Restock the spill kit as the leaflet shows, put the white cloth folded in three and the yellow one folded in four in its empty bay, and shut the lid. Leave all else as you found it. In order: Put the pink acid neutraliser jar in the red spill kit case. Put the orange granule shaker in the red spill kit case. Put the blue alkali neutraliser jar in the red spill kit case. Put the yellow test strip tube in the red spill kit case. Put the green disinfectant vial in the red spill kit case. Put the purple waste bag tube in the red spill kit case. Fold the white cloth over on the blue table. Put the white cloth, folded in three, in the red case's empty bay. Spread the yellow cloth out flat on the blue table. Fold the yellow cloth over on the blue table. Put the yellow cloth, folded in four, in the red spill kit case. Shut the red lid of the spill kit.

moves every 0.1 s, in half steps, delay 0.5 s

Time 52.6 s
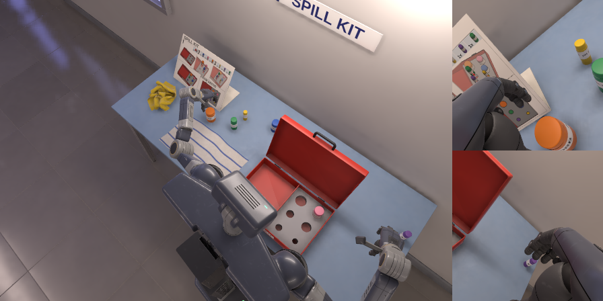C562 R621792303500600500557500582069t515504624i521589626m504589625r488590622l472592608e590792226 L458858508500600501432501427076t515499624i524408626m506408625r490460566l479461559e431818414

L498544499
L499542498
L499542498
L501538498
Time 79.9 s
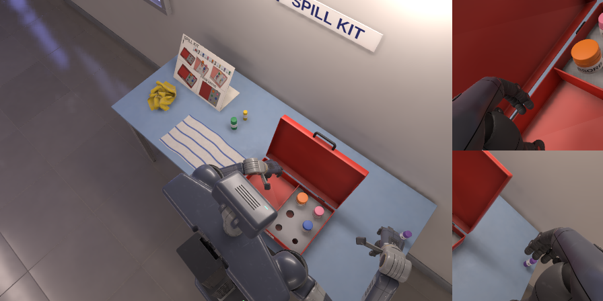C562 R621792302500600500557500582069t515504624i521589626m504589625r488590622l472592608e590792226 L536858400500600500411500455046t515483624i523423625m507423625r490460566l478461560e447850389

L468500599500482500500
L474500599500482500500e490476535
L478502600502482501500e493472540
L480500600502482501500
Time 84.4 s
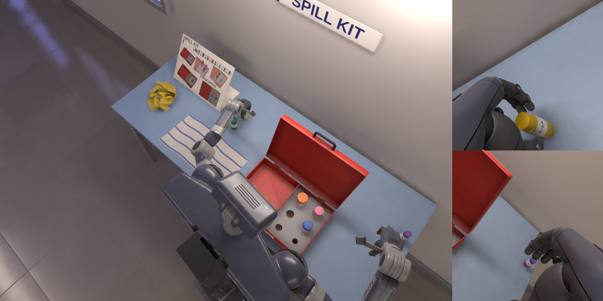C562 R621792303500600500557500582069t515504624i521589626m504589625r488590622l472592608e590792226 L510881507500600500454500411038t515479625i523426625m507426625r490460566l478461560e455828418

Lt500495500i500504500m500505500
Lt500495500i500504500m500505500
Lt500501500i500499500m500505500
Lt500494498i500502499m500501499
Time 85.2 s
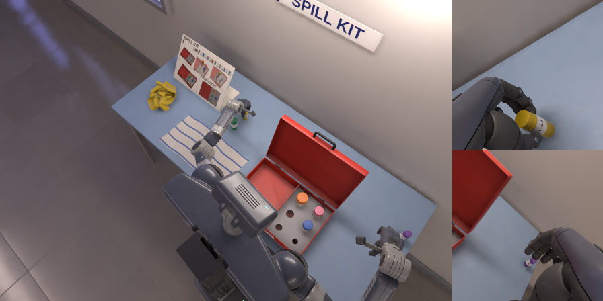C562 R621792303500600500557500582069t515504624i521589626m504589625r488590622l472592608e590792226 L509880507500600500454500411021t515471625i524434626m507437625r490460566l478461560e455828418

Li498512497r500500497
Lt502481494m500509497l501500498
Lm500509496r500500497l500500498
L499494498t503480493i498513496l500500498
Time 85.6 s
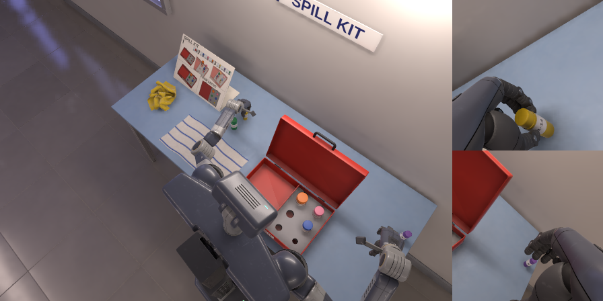C562 R621792303500600500557500582069t515504624i521589626m504589625r488590622l472592608e590792226 L510881507500600500454500411018t515468624i524434625m506437625r490460563l479461558e455828418

L499464496t503479492r500499497l500500498e490488506
L501434490500504500500l500499498e479482507
L505432462500512500500t503477492i498513496m500509496e470494496
L508444434500520500500t503476491i498514495m499510495r499499499l500499499
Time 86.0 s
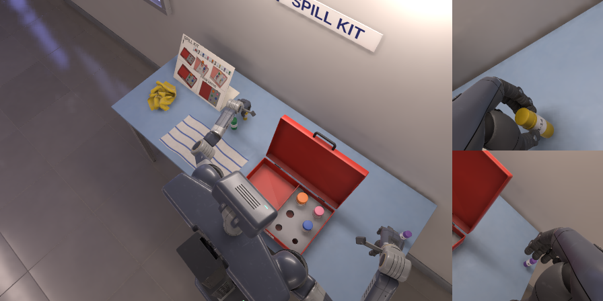C562 R621792303500600500557500582069t515504624i521589626m504589625r488590622l472592608e590792226 L509880507500600500454500411018t515468624i524434625m506438625r490460560l480461555e455828418

L510460413500528500500t503475490i498515495m499511495l500499499
L513474402498532499500t503474490r499499499
L514478398498534499500i497515495r500499499l500499499e468524466
L514478398500534500500t504474490r500498499e470520467
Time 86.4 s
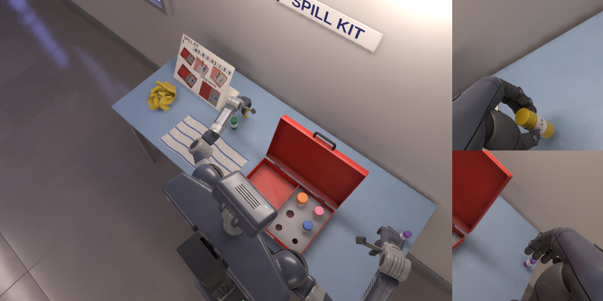C562 R621792303500600500557500582069t515504624i521589626m504589625r488590622l472592608e590792226 L510871505500600500451500413017t515468624i524434625m506438625r491459557l479460552e452826419

L517480397498532499500e478520469
L519482397498532499500e483520470
L519484397498530499500e489518474
L521486398498528499500e493518475
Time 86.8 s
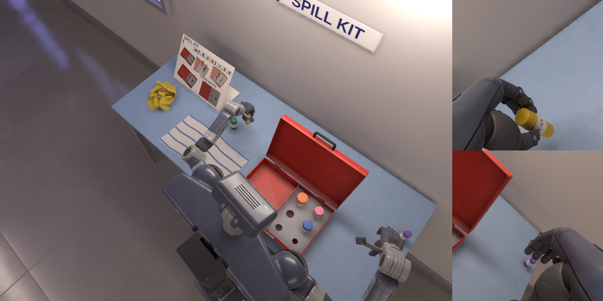C562 R621792303500600500557500582069t515504624i521589626m504589625r488590622l472592608e589792226 L513863486500600501434501425017t515468624i525435625m505438624r490458556l478459551e444831412

L525490399498526501500e496518476
L527492399498524501500e500516479
L527492399498522499500e504516480
L528494400498520499500e507518481
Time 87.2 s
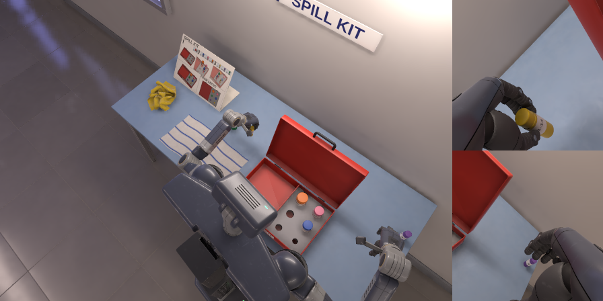C562 R621792303500600500557500582069t515504624i521589626m504589625r488590622l472592608e590792226 L517859463500600501418501443017t515468624i524435625m505439624r490457556l478459551e438836405

L532496401500518500500e513518485
L532500401500518500500e516516488
L534500402498516499500e519516491
L534500404498514499500e524514494
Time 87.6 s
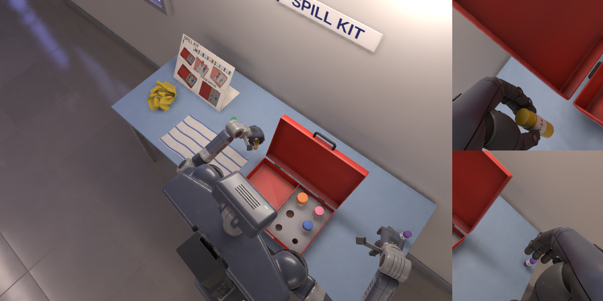C562 R621792303500600500557500582069t515504624i521589626m504589625r488590622l472592608e590792226 L523856438500600501408500461017t515468624i524435625m505439624r490457556l478459551e437841398

L534502404500514500500e528512496
L534502404500514500500
L534500404498516499500
L534500404498516499500
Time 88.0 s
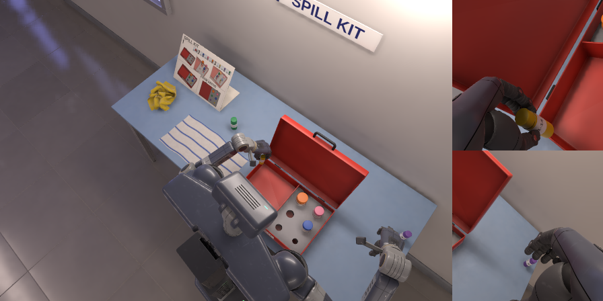C562 R621792302500600500557500582069t515504624i521589626m504589625r488590622l472592608e590792226 L529856419500600501404500473017t515468624i524435625m505439624r490457556l478459551e439844395

L534502404500514500500
L534502404500514500500
L534500404501514498500
L534500404499514498500e568500509
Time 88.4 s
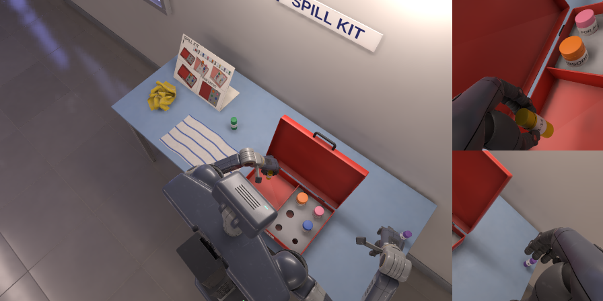C562 R621792302500600500557500582069t515504624i521589626m504589625r488590622l472592608e590792226 L537856397500600501401500483017t515468624i524435625m505439624r490457556l478459551e445847394

L534502404498514499500
L534502404500514500500
L534500404500516500500
L534500402499516498500
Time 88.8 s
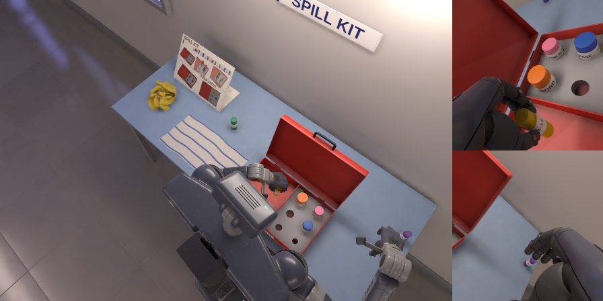C562 R621792302500600500557500582069t515504624i521589626m504589625r488590622l472592608e590792226 L545857376500600501400500495017t515468624i524435625m505439624r490457556l478459551e457849395

L534500402499514498500t503474490i498516494m500510496e588482490
L532500403498514499500e589478486
L534500404498516499500e586476475
L530500409499514498500e576478467
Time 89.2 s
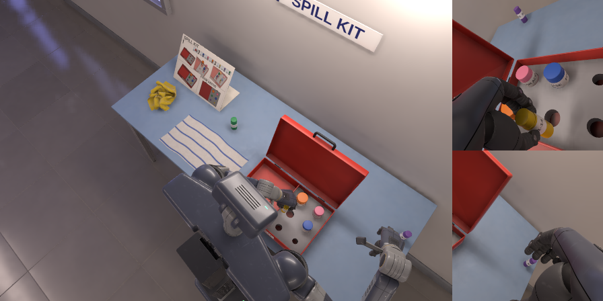C562 R621792302500600500557500582069t515504624i521589626m504589625r488590622l472592608e590792226 L553857354500600501400500506017t515468624i524435625m505439624r490457556l478459551e474849396

L516500444501508498500
L503500482
hold
L495498503
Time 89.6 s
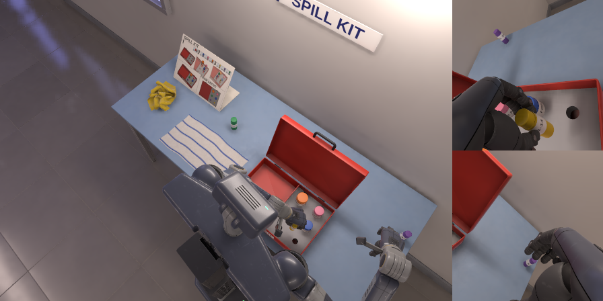C562 R621792302500600500557500582069t515504624i521589626m504589625r488590622l472592608e590792226 L561858332500600500401500517017t514468624i524435625m505439624r490457556l478459551e494845393

hold
hold
hold
L498500501
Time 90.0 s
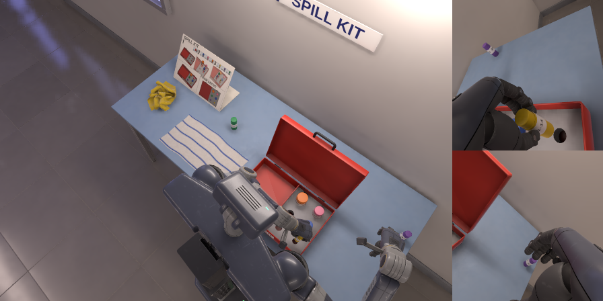C562 R621792302500600500557500582069t515504624i521589626m504589625r488590622l472592608e590792226 L565858322500600501402500522017t514468624i524435625m506439624r490457556l478459551e505842389

hold
hold
hold
hold
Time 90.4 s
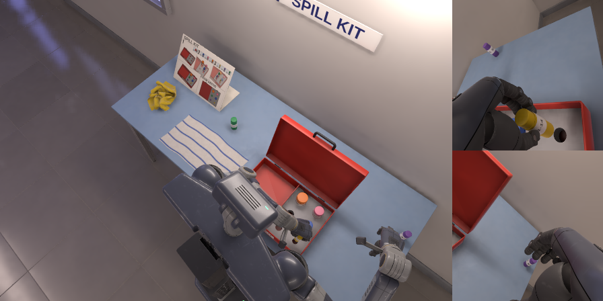C562 R621792302500600500557500582069t515504624i521589626m504589625r488590622l472592608e590792226 L565858322500600500402500522017t514468624i524435625m506439624r490457556l478459551e504842389

L493522502497500495500
L490546506494500492500
L489552503494500492500
L494546500
L496538499
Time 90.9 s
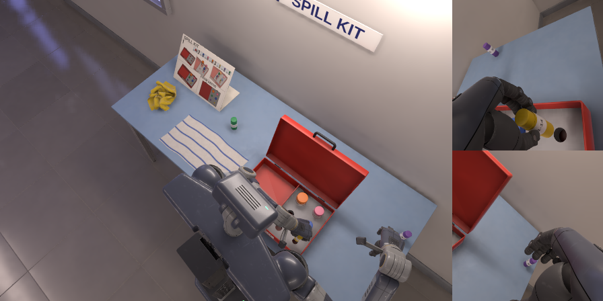C562 R621792302500600500557500582069t515504624i521589626m504589625r488590622l472592608e590792226 L565858323500600500402500522017t514468624i524435625m506439624r490457556l478459551e504842389

L498532499t504474490i497517494m500509496
L498530501e485504502
L498530501
L498530501
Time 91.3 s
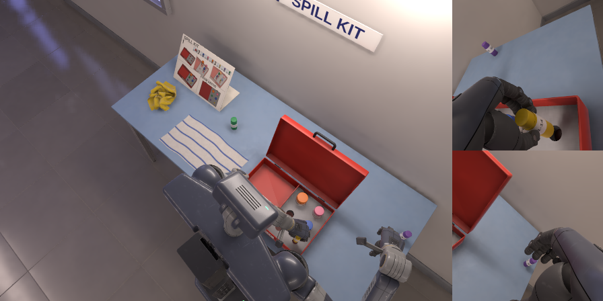C562 R621792302500600500557500582069t515504624i521589626m504589625r488590622l472592608e590792226 L564866323505600497402505522017t514468624i524435625m506439624r490457556l478459551e494848388

L496530499
L496518501
hold
hold
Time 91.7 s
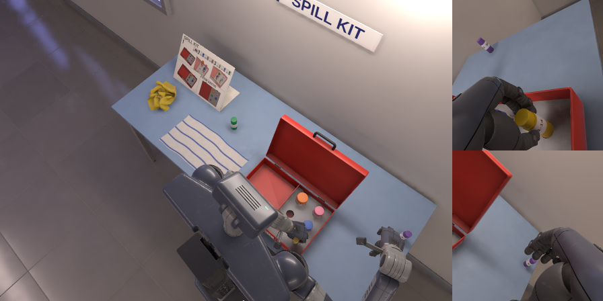C562 R621792302500600500557500582069t515504624i521589626m504589625r488590622l472592608e590792226 L564874323505600497403505522017t514468624i524435625m506439624r490457556l478459551e488850388

hold
Lt503480493i498513496m500507497
L498500499t501493498i499504499m500502499
Lt500501500i500499500m500499500
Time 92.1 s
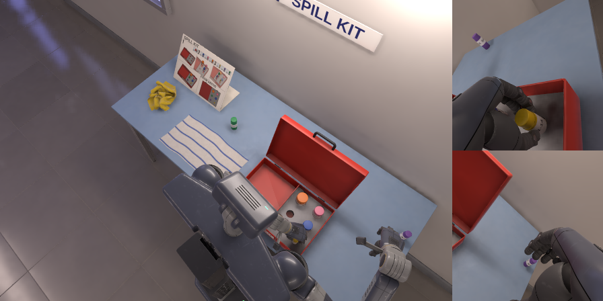C562 R621792302500600500557500582069t515504624i521589626m504589625r488590622l472592608e590792226 L564880323505600497403506522017t514468624i524435625m506439624r490457556l478459551e485852387

Lt500502500i500498500m500498500
Lt500503500i500497500m500497500
Lt500504500i500496500m500496500
Lt500509500i500492500m500491500r500502504l500501504
Lt501507500i500495500r500501503l500501503
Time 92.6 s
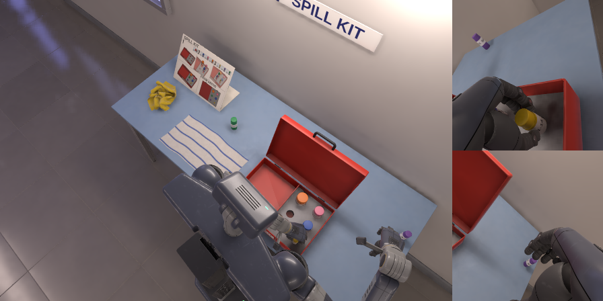C562 R621792302500600500557500582069t515504624i521589626m504589625r488590622l472592608e590792226 L564880323505600497403506522019t514469624i524434625m506438625r490457556l478459551e485852387

Li500499500m501495501r500502507l501502505
Li500501500r500501504l500500503
Lr500500504l500500503
Lr500500502l500500502
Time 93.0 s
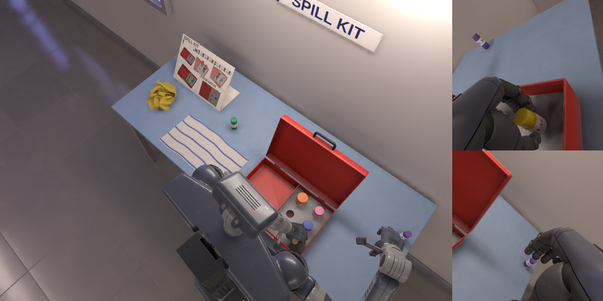C562 R621792302500600500557500582069t515504624i521589626m504589625r488590622l472592608e590792226 L564880323505600497403505522027t514473624i524430625m506434625r490457556l478459551e485852387

Lr500500502
Lr500500502l501500501
Lr500500502l501500501
L496492501r500501501
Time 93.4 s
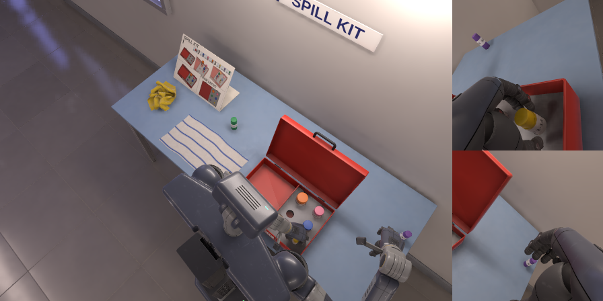C562 R621792302500600500557500582069t515504624i521589626m504589625r488590622l472592608e590792226 L564880323505600497403506522038t515479624i524427625m507427626r490459563l478460557e485852387

L496462501r500501501l500501501
L498428501
L497414503e554474513
L493416510t500505500i500496500m500495500e549472516
L481436538500496500500t500510500i500490500m500490500e509486521
L468462570500494500500
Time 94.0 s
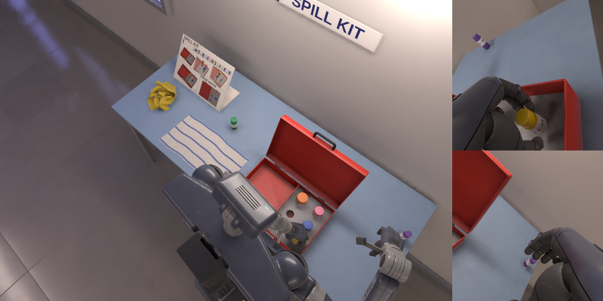C562 R621792302500600500557500582069t515504624i521589626m504589625r488590622l472592608e590792226 L564876323505600497403506522038t515479624i524427625m507427626r490460566l479461559e486851387

L458482588499492502500
L456494596499492502500e412514517
L456500596501492502500m500499500e409510514
L457502594501492502500e410504510
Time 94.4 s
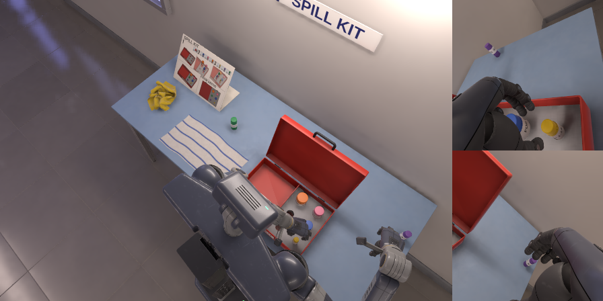C562 R621792302500600500557500582069t515504624i521589626m504589625r488590622l472592608e590792226 L563860325505600497402506521043t515482624i524425625m507424626r490460566l478461559e495847389

L458500596501492502500e410498508
L458500598502492501500e415490507
L458500598502492501500e419486508
L458500598501490502500e424482505
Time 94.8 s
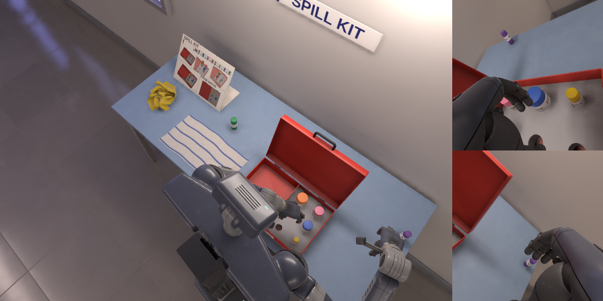C562 R621792303500600500557500582069t515504624i521589626m504589625r488590622l472592608e590792226 L555857345505600497401505515057t515489624i524417625m507417626r490460566l478461559e480849394

L456500598499490502500e429478503
L456500596499492502500e435478500
L458500596501492502500e444480499
L458500596502490501500e451478496
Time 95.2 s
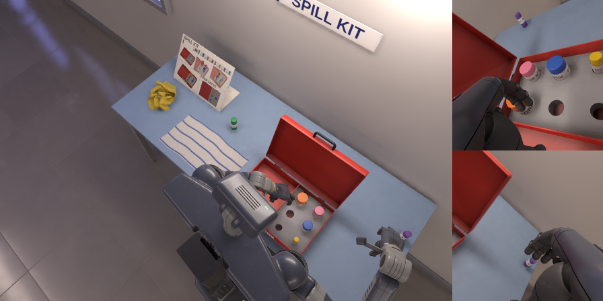C562 R621792302500600500557500582069t515504624i521589626m504589625r488590622l472592608e590792226 L546857366505600498401505509058t515489624i524417625m507417626r490460566l478461559e459849395

L458500596500490500500e457480496
L459498594499492502500
L459500594501492502500
L456500596502492501500
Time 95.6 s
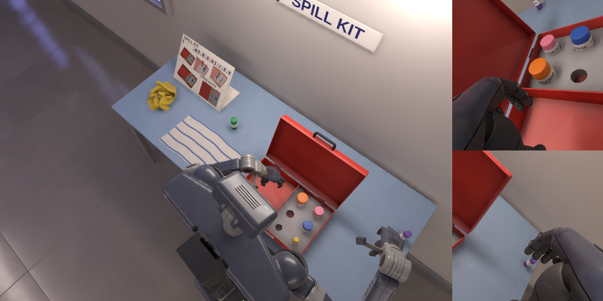C562 R621792302500600500557500582069t515504624i521589626m504589625r488590622l472592608e590792226 L537857388503600498400503503058t515489624i524417625m507417626r490460566l478461559e443845396

L456500596500492500500
L459500594501490502500
L459498594501490502500e488474521
L459498594500492500500e490474522
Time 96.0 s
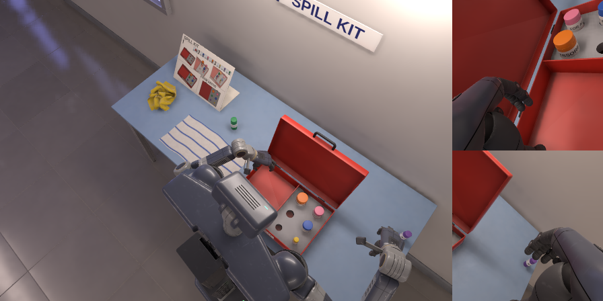C562 R621792302500600500557500582069t515504624i521589626m504589625r488590622l472592608e590792226 L528857409503600498400503496058t515489624i524417625m507417626r490460566l478461559e434840395

L459500594500492500500e495476524
L459500594502492501500e499476527
L459498594502492501500e503474528
L459498592502492501500e506472531
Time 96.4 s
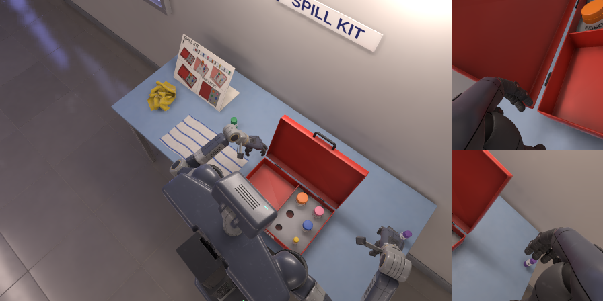C562 R621792303500600500557500582069t515504624i521589626m504589625r488590622l472592608e590792226 L519857431502600499401502489058t515489624i524417625m507417626r490460566l478461559e429836397

L459500592501490502500e510472532
L459500594501490502500e513470535
L459498594502492501500e517468536
L459498594502492501500e523466538
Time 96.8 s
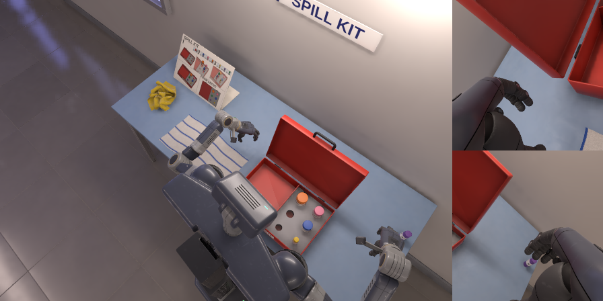C562 R621792303500600500557500582069t515504624i521589626m504589625r488590622l472592608e590792226 L510857452502600499401501483058t515489624i524417625m507417626r490460566l478461559e428831402

L459500594502492501500e528462541
L461500587502492501500
L475498551
L492498514
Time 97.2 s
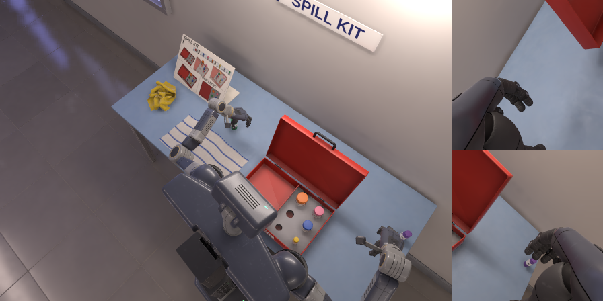C562 R621792303500600500557500582069t515504624i521589626m504589625r488590622l472592608e590792226 L501857474501600499403500476058t515489624i524417625m507417626r490460566l478461559e430824410

hold
L497498495500498500500
hold
hold
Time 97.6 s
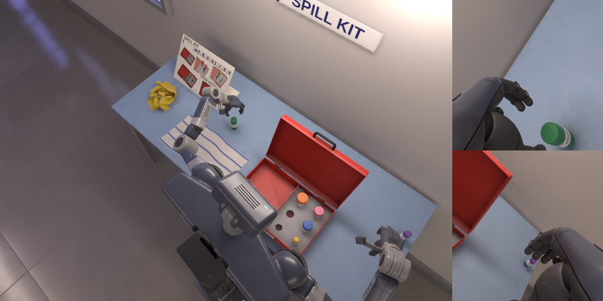C562 R621792303500600500557500582069t515504624i521589626m504589625r488590622l472592608e590792226 L493857494500600500404500471058t515489624i524417625m507417626r490460566l478461559e436816419

hold
hold
hold
L501498498
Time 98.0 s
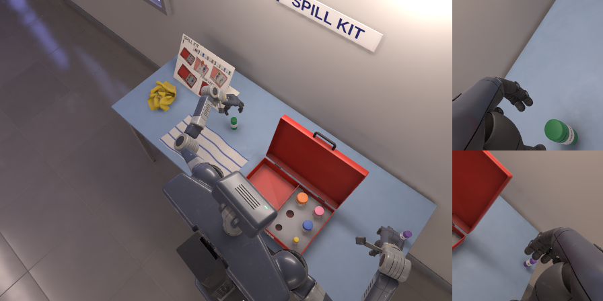C562 R621792303500600500557500582069t515504624i521589626m504589625r488590622l472592608e590792226 L492857494500600500404500470058t515489624i524417625m507417626r490460566l478461559e437815419

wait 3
L499522489
L499546483
L499550487
L500546494
L499544498
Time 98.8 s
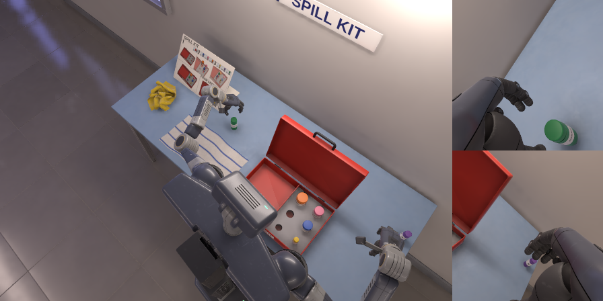C562 R621792303500600500557500582069t515504624i521589626m504589625r488590622l472592608e590792226 L493857494500600500405500470058t515489624i524417625m507417626r490460566l478461559e437815419

L499542498
L501542498
L499540498e509508498
L499524498e502500501
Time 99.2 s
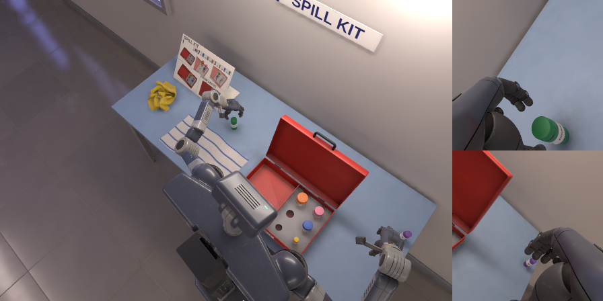C562 R621792303500600500557500582069t515504624i521589626m504589625r488590622l472592608e590792226 L493866492500600500405500470058t515489624i524417625m507417626r490460566l478461559e437820417

Le502500501
hold
Lt500495500i500505500m500504500
Lt500494500m500505500
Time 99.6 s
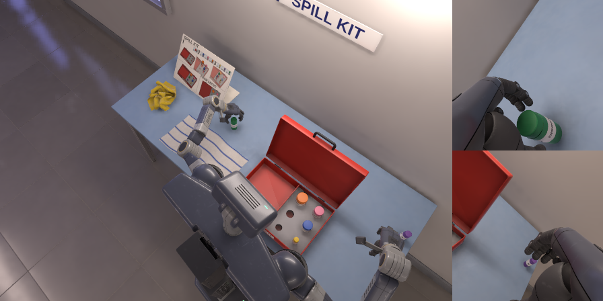C562 R621792303500600500557500582069t515504624i521589626m504589625r488590622l472592608e590792226 L493876492500600500404500470058t515489624i524417625m507417626r490460566l478461559e439823416

L498498499i500505500m500505500
Lt500496500i500505500m500506499
Lt500496500i500505500m500506499
Li500505500m500505500
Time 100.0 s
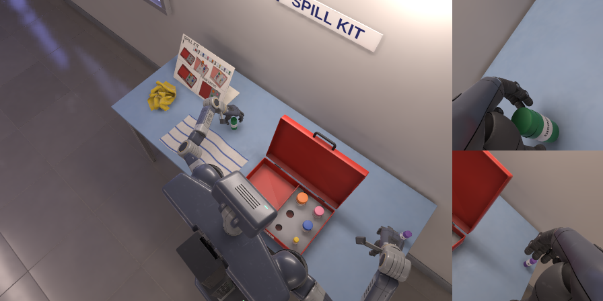C562 R621792303500600500557500582069t515504624i521589626m504589625r488590622l472592608e590792226 L493878492500600500405500470058t515489624i524417625m507417626r490460566l478461559e440824416

Lt500497500i500505500m500504500
Lt500497500i500505500m500504500
Lt500496500i500505500m500505500
Lt500496500i499500500m500504500
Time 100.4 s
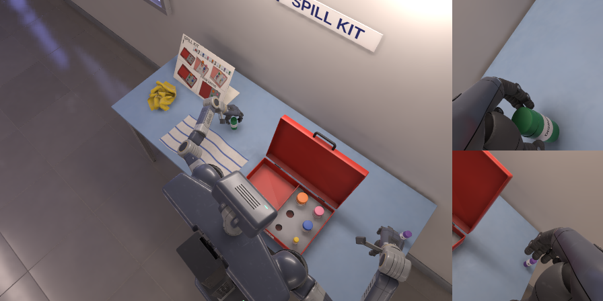C562 R621792303500600500557500582069t515504624i521589626m504589625r488590622l472592608e590792226 L493878492500600500405500470044t515483624i524424625m507424625r490460566l478461559e440824416

Lt500501500i500499500m500504500
Lt500494499i500504499m500502499r500500499
Lt501483496i499510498m499507497r500500497l501499498
Lt502478495i499511498m499508497
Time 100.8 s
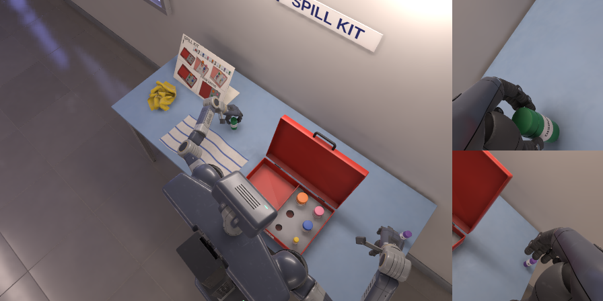C562 R621792303500600500557500582069t515504624i521589626m504589625r488590622l472592608e590792226 L493878492500600500405500470035t515480624i524430625m507430625r490460566l478461559e440824416

Lr500500497l501499497
Lt502479495i499511497m500509497r500500497
Li498512497r500500497l500500498
Lm500510497r500500497l500500498
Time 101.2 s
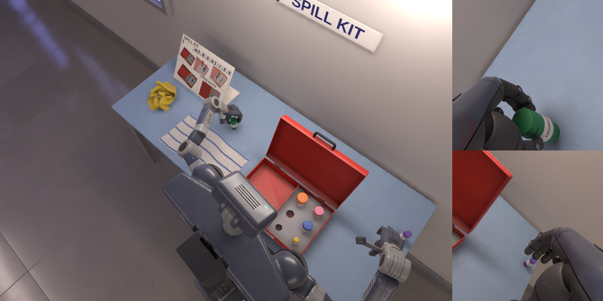C562 R621792303500600500557500582069t515504624i521589626m504589625r488590622l472592608e590792226 L493878492500600500405500470033t515479624i524431625m507432625r490460566l478461559e440824416

Lt502478494r500500497l500500498
L499492498t502477494l500499498
L501464496i498513496m500510496r500499497l500499498
L503434488t502476493l500499498
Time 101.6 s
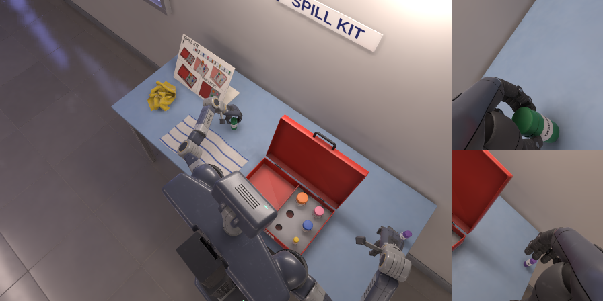C562 R621792303500600500557500582069t515504624i521589626m504589625r488590622l472592608e590792226 L493878492500600500405500470031t515477624i524431625m506432625r490460561l479460556e440824416

L515430461500502500500m500511496l500499498
L532446432500506500500t502473491i498514496m500512495r500499499e467504478
L541464414500508500500t502472491i498515496
L543474406500508500500r499498499
